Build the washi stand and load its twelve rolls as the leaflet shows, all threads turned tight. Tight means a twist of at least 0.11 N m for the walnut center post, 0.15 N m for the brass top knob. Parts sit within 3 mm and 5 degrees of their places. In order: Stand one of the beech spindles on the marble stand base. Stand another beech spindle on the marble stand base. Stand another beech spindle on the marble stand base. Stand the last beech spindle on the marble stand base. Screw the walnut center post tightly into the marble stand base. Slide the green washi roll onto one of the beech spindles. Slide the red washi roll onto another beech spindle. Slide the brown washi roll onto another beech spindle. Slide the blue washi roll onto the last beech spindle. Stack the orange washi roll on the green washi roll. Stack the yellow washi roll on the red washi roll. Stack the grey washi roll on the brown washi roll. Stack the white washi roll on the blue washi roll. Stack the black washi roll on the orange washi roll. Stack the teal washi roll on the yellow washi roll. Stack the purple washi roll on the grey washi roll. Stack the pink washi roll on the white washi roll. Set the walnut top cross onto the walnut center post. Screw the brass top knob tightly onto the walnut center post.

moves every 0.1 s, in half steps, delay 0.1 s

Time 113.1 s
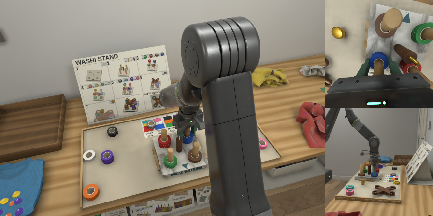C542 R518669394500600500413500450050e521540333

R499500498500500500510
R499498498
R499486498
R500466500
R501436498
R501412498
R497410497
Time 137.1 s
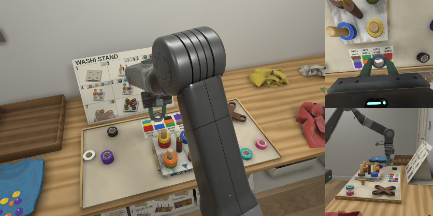C542 R493651405499600500403500475039e514539328

R587458405
R588470403
R588484403
R584496408
R564512430
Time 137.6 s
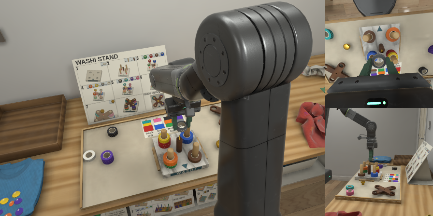C542 R516642380499600500403499475039e528526306

R544524454
R521520478
hold
hold
R500500500
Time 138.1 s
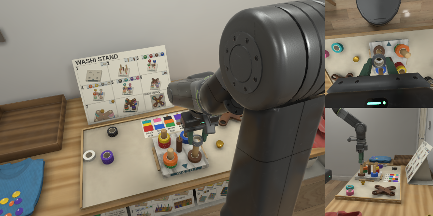C542 R524646371500600500403500475039e530525303

hold
R499500498
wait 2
R500512500
R500526500
R500540500
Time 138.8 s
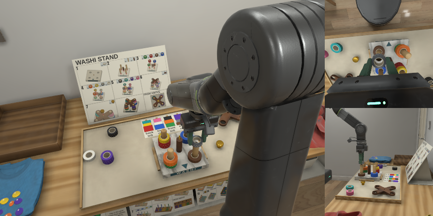C542 R524649371500600500403500475039e529526306

R500548500
R499560498
R499566498
R500554500
R501532498
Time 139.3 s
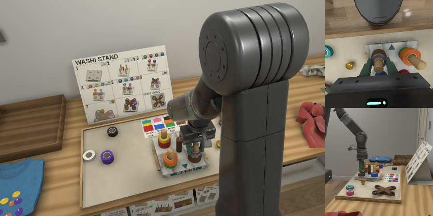C542 R524664372500600500403500475039e525531318

R501514498
hold
hold
R499502498502498499510
R499498498
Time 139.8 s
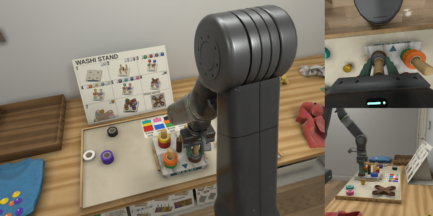C542 R524666372500600500403500475040e525531319

R499486498500500500500
R502464499
R502432499
R499410498
R495416497
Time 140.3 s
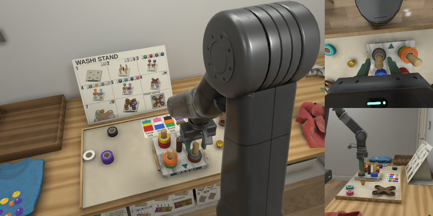C542 R524653372500600500403500475050e528527308

R485438500500498500500
R457464501500486500500
R424484503500474500510
R398498504500464500500
R386506507500456500500
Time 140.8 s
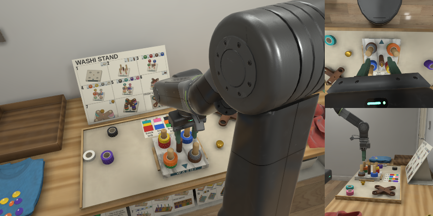C542 R509644372500600501409500458050e525525303

R384512505500452500500
R384514505500452500500
R384518505500452500500
R386520505499452502500
R386522505499450502500
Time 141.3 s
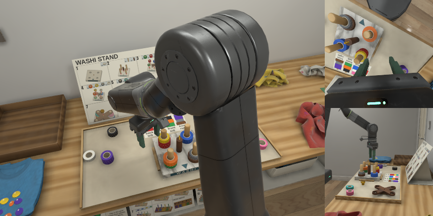C542 R477648374501600500437500423060e509531310

R386522505501450502500
R386526505501452502500
R387526504501452502500
R387530504500454500500
R389532504500454500500
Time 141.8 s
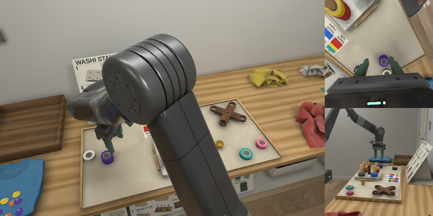C542 R445655376501600500477500403060e490542316

R392536505501456502500
R400538505501462502500
R422538504501474502500
R449532501501484502500
R477518500
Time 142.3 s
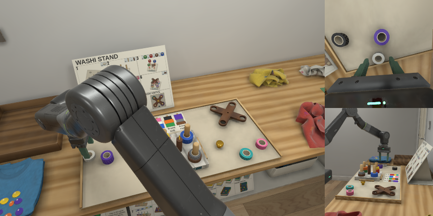C542 R421666377501600500508500400060e474556320

R496506499
hold
hold
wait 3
R504498501
hold
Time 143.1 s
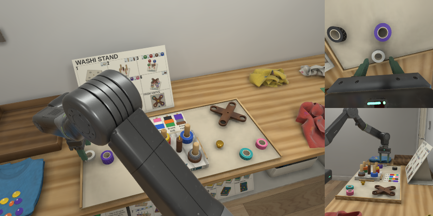C542 R421667377500600500508500400060e473557320

hold
hold
R504516501
R504534501
R504540501
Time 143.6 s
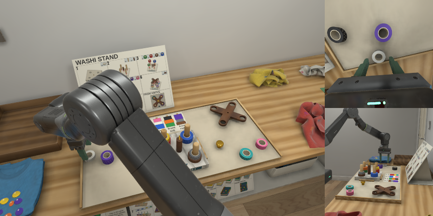C542 R421669378500600500508500400060e472559321

R504534499
R502520499
hold
hold
R504498499500500500481
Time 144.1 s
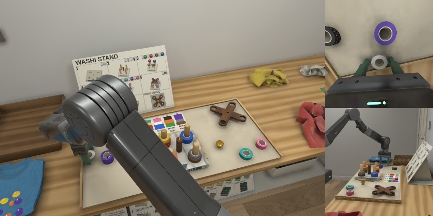C542 R421676378500600500508500400060e471561323

hold
R502498499
hold
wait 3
R501498498501500502494
hold
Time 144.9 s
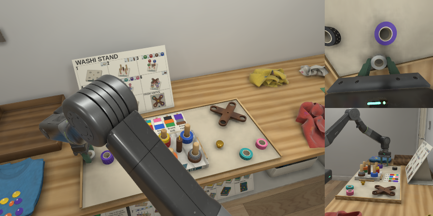C542 R421676378500600500508500400044e471561323

R502498499500500500500
R502498499
hold
R501496498
R501484498
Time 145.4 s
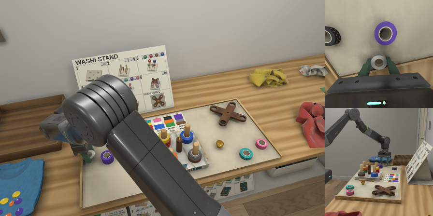C542 R421676378500600500508500400044e471561323

R506468498
R519446503
R539432506500502500500
R569432511500506500500
R597438514500510500500
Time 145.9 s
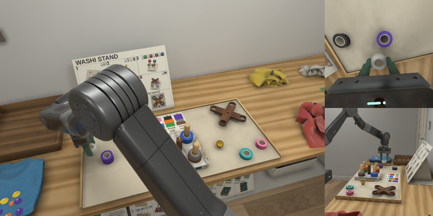C542 R429662379500600500506500400044e479552320

R610448517500512500500
R614456518500512500500
R616462517499512498500
R619464519499512498500
R619468519500514500500
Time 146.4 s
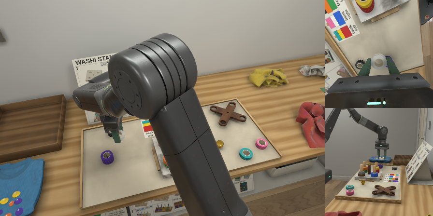C542 R460650384500600500495500400044e499539318

R619472519500514500500
R620476518499514498500
R620480518499512498500
R620482518500512500500
R619484519502512499500
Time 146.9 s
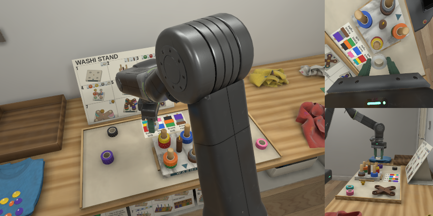C542 R492644390499600500482500402044e515533317

R617492519501512498500
R608498518499512498500
R584508513499508498500
R555516506500504500500
R527512501
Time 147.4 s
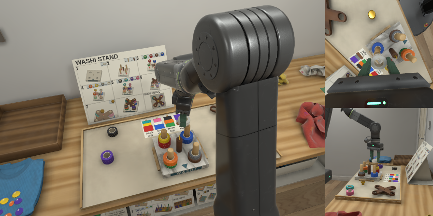C542 R517645394499600500474500403044e525532320

R508504500
R499500498501500498500
hold
hold
hold
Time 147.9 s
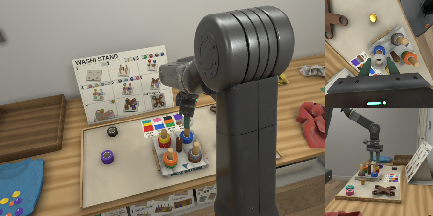C542 R518646394500600500474500404044e525532320

hold
hold
R499500498
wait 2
R499498498
hold
R499500498
R501508498
R503520495
R503532497501500502500
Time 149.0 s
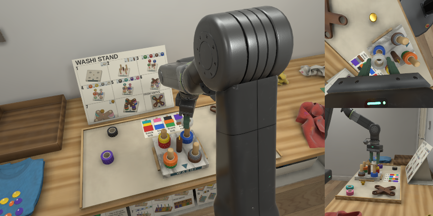C542 R518648394500600500474500403044e524533321

R501542498
R499554498
R499556498
R501546498
R501528498
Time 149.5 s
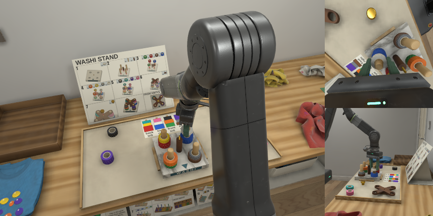C542 R518661394500600500474500403044e522537329

R499512498
R499502498
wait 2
R499500498500500500510
R499498498
R499488498
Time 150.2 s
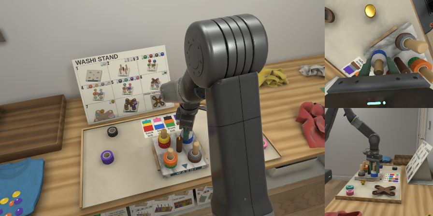C542 R518663394500600500474500403046e522538330

R498470499
R486444502500502500500
R468428504500502500504
R437434510
R407450516500502500500
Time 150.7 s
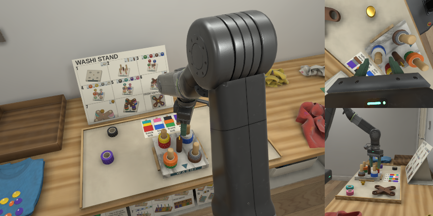C542 R513651395499600500473500404058e521534323

R389472518500504500500
R383490520500504500500
R383506520500504500500
R385516519500504500500
R387524517501504502500
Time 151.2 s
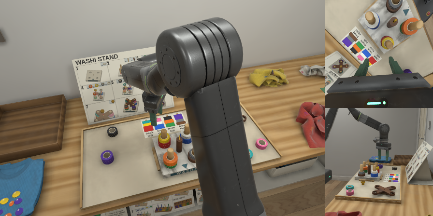C542 R483647401500600500470500405058e506541327

R387528519501504502500
R389534518501504502500
R391540518501504502500
R399544518
R409548515500502500500
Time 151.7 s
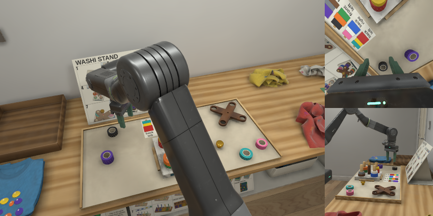C542 R452657406500600500466500406058e488556335

R435546511
R460538506
R484520502
hold
R504498499
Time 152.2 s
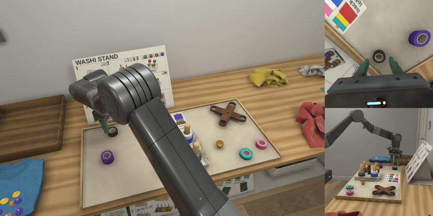C542 R439667408501600500465500406058e481565338

hold
hold
R502498499
hold
R502508499
R501526498501502502500
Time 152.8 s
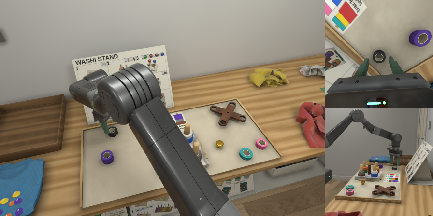C542 R439667409500600500465500406058e481565338

R501538498
R502536499
R502526499
hold
R503500497
